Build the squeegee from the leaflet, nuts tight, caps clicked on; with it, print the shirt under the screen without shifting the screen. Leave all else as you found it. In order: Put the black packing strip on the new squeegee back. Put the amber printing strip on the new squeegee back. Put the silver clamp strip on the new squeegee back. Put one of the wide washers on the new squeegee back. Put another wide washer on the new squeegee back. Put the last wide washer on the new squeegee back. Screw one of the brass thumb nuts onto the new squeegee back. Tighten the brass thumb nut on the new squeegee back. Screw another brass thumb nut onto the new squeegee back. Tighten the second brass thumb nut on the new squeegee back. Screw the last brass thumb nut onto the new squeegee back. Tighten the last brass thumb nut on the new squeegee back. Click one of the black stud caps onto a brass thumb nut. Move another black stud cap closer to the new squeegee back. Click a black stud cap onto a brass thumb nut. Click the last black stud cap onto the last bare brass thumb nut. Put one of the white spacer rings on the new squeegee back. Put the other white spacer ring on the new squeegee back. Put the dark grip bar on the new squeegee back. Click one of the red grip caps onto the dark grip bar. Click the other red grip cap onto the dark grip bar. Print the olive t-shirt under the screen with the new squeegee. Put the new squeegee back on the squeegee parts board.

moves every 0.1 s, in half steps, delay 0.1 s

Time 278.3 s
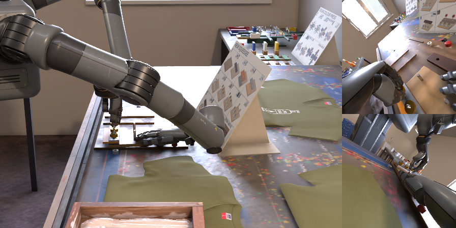C519 R496668653474595519421468552028t558603574i533643596m506653601r478644597e483589577 L457648682501600500471500404014t517469623i525439625m506438624r487458557e439533712

L501502503501620498500e475446495
L501502503501620498500
L501502503502620501500t503474490i499512495m500511495r500499499
L499500502502600501500t501488496i500506498m500505498
Rm500499501 L499500502500576500500t500501500i500499500m500499500r500501500e469486544
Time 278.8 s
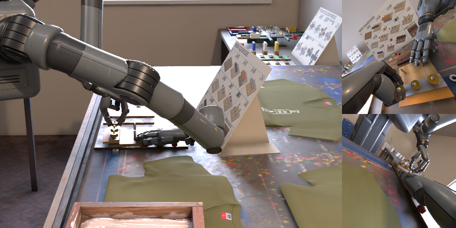C519 R496668653474595519421468552028t558603574i533643596m506653602r478644597e483589577 L456648682501600500402501482015t517469624i525439624m506438624r486457557e431520714

L501498503500530500500r500501501e475508557
L499496502498484499500t500501500i500498500m500498500e490520547
L502492501498442499500t500501500i500498500m500498500
L500490500500410500500t500503500i500497500m500496500
L499490497499396502500t500503500i500497500m500498500
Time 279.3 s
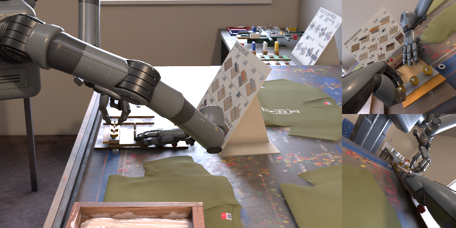C519 R496668653474595518421468552028t558603574i533643596m506653601r478644597e483588577 L457647683501600500403501476021t517472624i525436625m506435624r487458557e431525721

L499490497499392502500r500501503
L500494500500390500500t500501500r500501505
Rm500499502 L497498501500390500500t500499500i500499500r500501505e529548484
L498500499500390500500t500499500r500501506
L501502498500390500500
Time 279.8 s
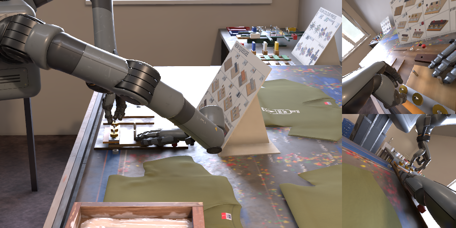C519 R496668653474595518421468552028t558603574i533643596m506653601r478644597e483588577 L456645683501600500469500405025t517475624i525433625m506433624r487459562e439537718

L500502500499392502500r500500503
Rm500497503 L499502502499392502500m500499500
L499500502500392500500r500500501
Rm500498502 L500500500500394500500e492536532
Rm500499501 L502500501500392500500
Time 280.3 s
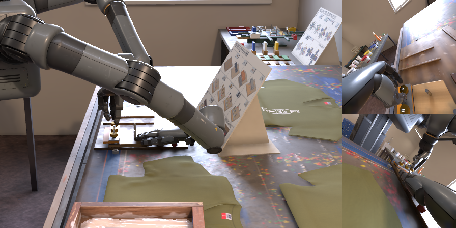C519 R496668653474595519421468552028t558603574i533643596m506653602r478644597e483588577 L456645682501600500564500423025t517474624i525432625m506432624r487460566e439549724

L501502503500392500500
L501502503500392500500e469522552
L499502502498392499500
L499500502498392499500
L499500502498394499500
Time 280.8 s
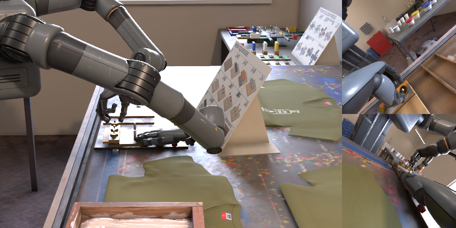C519 R496668653474595519421468552028t558603574i533643596m506653601r478644597e483588577 L456646682500600500599500514025t517474624i525432625m506432624r487460567e430555738

L499500502500412500500
L499502502500434500500
L500502500498462499500
hold
Rm500498502
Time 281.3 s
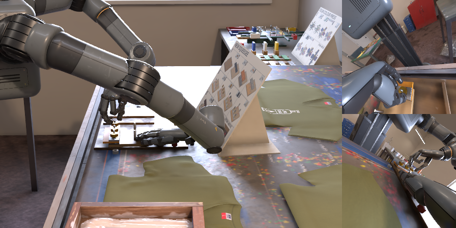C519 R496668653474595519421468552028t558603574i533643596m506653601r478644597e483588577 L456646683500600500572500569025t517474624i525432625m506432624r487460567e421557747

hold
Lt500498500i500501500m500501500
L502508501t500495500i500505500m500505500
L505518503t500495500e508502493
L504518502t500495500i500505500m500505500e508504493
L502508501t500501500m500505500
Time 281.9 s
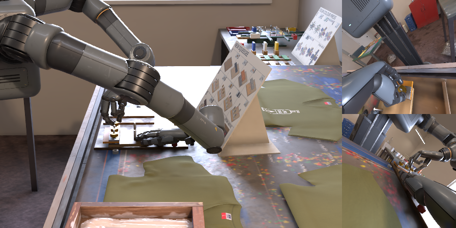C519 R496668653474595519421468552028t558603574i533643596m506653601r478644597e483589577 L457648683500600499573501569018t517471624i525436625m506436625r487460567e422557746

L500502500501506498500t500492498i500504499m500503499r500500499
L500502500501516498500t501481494i499509497m500507497r500500497
L502502501500534500500t503471489i499514495m500511494
L502502501500550500500t503471488m500512494r500500497
L503504499500570500500i499514495m500513494r500500497
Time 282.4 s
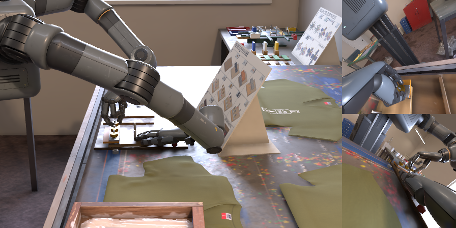C519 R496668653474595518421468552028t558603574i533643596m506653601r478644597e483588577 L457648683500600499584500555015t517469623i525437625m506437624r487460564e426557743

L501504498503588499500t503473489i499515495r500500497
L501504498503602499500r500500497
L501504498503612499500r500500497e549482431
L503504499500620500500
L503502499500620500500r500499498
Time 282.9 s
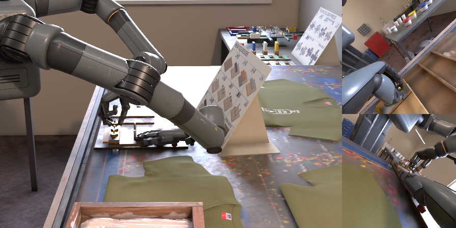C519 R496668653474595519421468552028t558603574i533643596m506653601r478644597e483588577 L457649683501600500595499469015t517468623i525437625m506437624r487460559e438554727

L500502500501620498500
L500502500501620498500e514454455
L502502501503620499500r500499499
L502502501503620499500
L502502501501618498500
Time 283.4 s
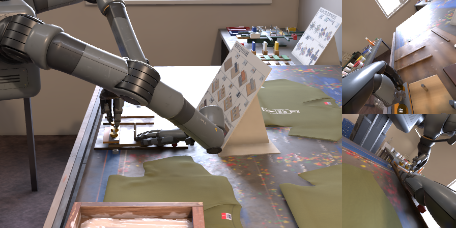C519 R496668653474595519421468552028t558603574i533643596m506653601r478644597e483589577 L457649683501600500514500401015t517469623i525438625m506437624r487458558e440542717

L502502501500618500500i499514495r500499499
Rm500499502 L502502501500618500500
L502502501500618500500e472442505
L502502501500618500500
Rm500497503 L502500501501618498500t503475491i499512496m500512495
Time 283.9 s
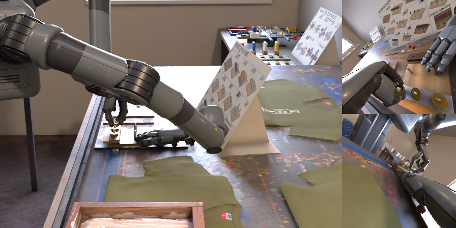C519 R496668653474595519421468552028t558603574i533643596m506653602r478644597e483589577 L457649683501600499418501443015t517469623i525438624m506437624r486457556e434527718

Rm500496504 L501500503500600500500t501488497i500505498m500505498
Rm500497503 L501498503500574500500t500501500i500499500m500499500e464482540
Rm500499500 L502496501500530500500e472508551
L502496501498484499500t500501500i500499500m500498500e488524542
L502494501498440499500t500501500i500498500m500498500
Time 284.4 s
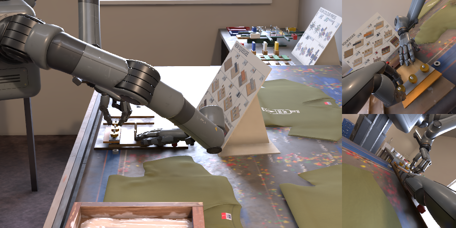C519 R496668653474595519421468552028t558603574i533643596m506653601r478644597e483588577 L457648683501600499400501503019t517472624i525436625m506436624r486457556e427525728

Rm500498502 L500490500499408502500t500502500i500497500m500497500
Rm500499501 L499490497499392502500t500503499m500498500
L498490499499390502500i500498500r500501502
L498494499501390503500t500501500r500501505
Rm500500502 L500498500501390503500r500501505e532548479
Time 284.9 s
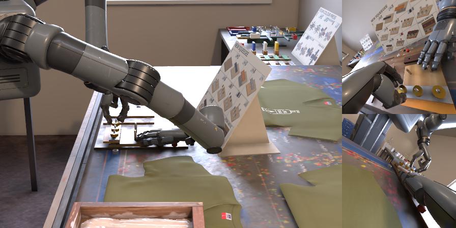C519 R496668653474595519421468552028t558603574i533643596m506653601r478644597e483588577 L457646683501600499433500426025t517474623i525433625m506433624r487458557e435536724

L500500500500390500500r500501505
Rm500498503 L500500500500388500500r500501505
L498502499499392502500r500501505
L500502500499392502500
L500502500501392503500
